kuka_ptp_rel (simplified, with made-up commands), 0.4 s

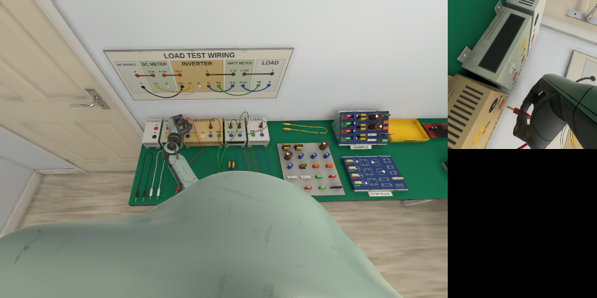R joints -48 10 78 -67 -36 -7, 622 364 107, 87 -39 -32, 40 92 -1, 0, tips 23 44 128, 25 66 131, 8 55 76, -14 52 67. Torso joints 727. Base. Head 15 61. Camera 93 17 888, 46 12 -88, 26 -97 0

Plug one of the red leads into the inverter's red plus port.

PTP_REL {A1 0.06, A2 0.37, A3 -2.39, A4 -2.04, A5 0.64, A6 2.73}
